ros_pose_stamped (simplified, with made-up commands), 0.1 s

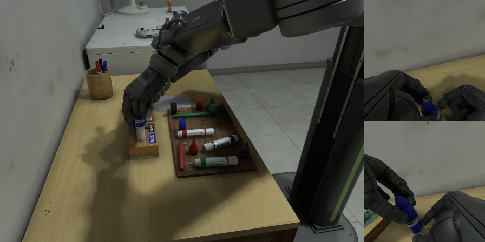R 575 118 827, -16 93 -34, 98 18 2, 7, tips 12 26 104, 13 53 105, 6 38 53, -9 36 47, -18 35 43. L 574 123 871, 11 -18 -98, -86 -52 0, 18, tips 12 -24 105, 20 -54 105, 5 -54 106, -9 -34 55, -18 -33 50. Base. Camera 555 682 1195, -13 -83 -54, -99 16 -1
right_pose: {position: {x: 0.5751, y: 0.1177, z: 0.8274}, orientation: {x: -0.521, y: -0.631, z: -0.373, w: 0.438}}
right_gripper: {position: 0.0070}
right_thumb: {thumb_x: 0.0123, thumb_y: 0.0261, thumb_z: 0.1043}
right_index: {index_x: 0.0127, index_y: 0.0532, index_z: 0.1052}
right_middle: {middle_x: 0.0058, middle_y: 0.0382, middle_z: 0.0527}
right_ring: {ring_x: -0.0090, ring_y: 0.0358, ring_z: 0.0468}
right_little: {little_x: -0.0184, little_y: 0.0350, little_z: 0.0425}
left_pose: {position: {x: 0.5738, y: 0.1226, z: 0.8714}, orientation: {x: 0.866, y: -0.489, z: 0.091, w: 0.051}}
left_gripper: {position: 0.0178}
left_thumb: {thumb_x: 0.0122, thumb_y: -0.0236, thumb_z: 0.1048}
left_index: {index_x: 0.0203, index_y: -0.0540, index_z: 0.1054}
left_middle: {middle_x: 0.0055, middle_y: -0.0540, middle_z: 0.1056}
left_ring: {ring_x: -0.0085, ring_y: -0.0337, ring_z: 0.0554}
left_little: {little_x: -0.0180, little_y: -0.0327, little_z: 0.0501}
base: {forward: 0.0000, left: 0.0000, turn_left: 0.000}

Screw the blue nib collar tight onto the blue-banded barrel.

right_pose: {position: {x: 0.5750, y: 0.1176, z: 0.8273}, orientation: {x: -0.521, y: -0.631, z: -0.373, w: 0.437}}
right_gripper: {position: 0.0000}
right_thumb: {thumb_x: 0.0138, thumb_y: 0.0458, thumb_z: 0.0972}
right_index: {index_x: 0.0157, index_y: 0.0345, index_z: 0.0982}
right_middle: {middle_x: 0.0058, middle_y: 0.0383, middle_z: 0.0527}
right_ring: {ring_x: -0.0091, ring_y: 0.0360, ring_z: 0.0465}
right_little: {little_x: -0.0181, little_y: 0.0350, little_z: 0.0425}
left_pose: {position: {x: 0.5739, y: 0.1224, z: 0.8705}, orientation: {x: 0.747, y: -0.661, z: 0.057, w: 0.049}}
left_gripper: {position: 0.0028}
left_thumb: {thumb_x: 0.0122, thumb_y: -0.0256, thumb_z: 0.1048}
left_index: {index_x: 0.0193, index_y: -0.0540, index_z: 0.1054}
left_middle: {middle_x: 0.0055, middle_y: -0.0537, middle_z: 0.1054}
left_ring: {ring_x: -0.0085, ring_y: -0.0337, ring_z: 0.0549}
left_little: {little_x: -0.0174, little_y: -0.0328, little_z: 0.0495}
